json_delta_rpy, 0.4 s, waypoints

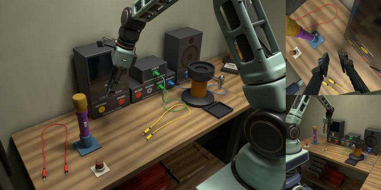R 589 105 175, 15 31 -94, 90 -44 0, 29. Base. Camera -139 489 671, 68 -50 -53, -60 -80 -1

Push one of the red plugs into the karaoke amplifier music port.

{"arm": {"position": {"x": -0.2, "y": -0.2, "z": 0.1}}, "base": {"forward": 5.7, "left": 30.6, "turn_left": 0.0}}
